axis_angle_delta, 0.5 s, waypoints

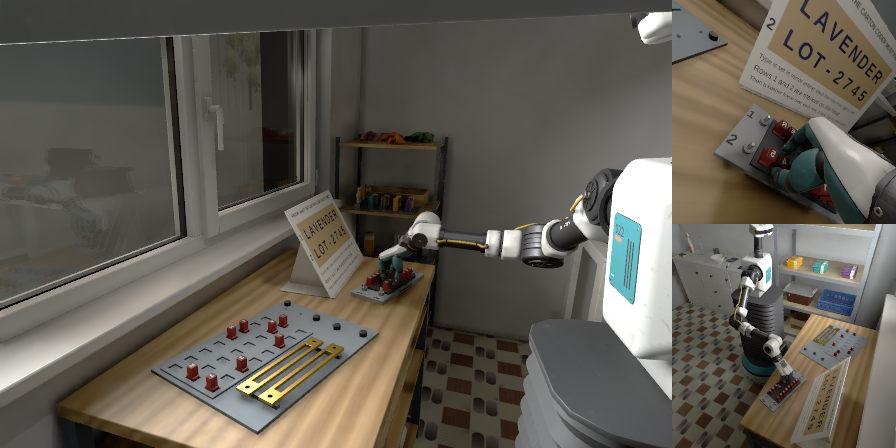R 467 -623 43, 0 0 -100, 92 -39 0, 5, tips 15 30 125, 16 58 126, 6 44 70, -10 40 62, -21 39 56. Base. Camera 346 625 544, 22 -94 -25, -97 -24 2

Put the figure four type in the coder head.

position: 0.0 -0.1 0.7; rotation: 0.84 -0.08 -0.53 0.1; gripper: 1.8; thumb: 0.0 -1.1 0.0; index: -0.1 1.4 -0.1; middle: 0.0 0.0 0.1; ring: 0.0 0.0 0.0; little: 0.0 0.0 0.1
base: 0.0 0.0 0.0
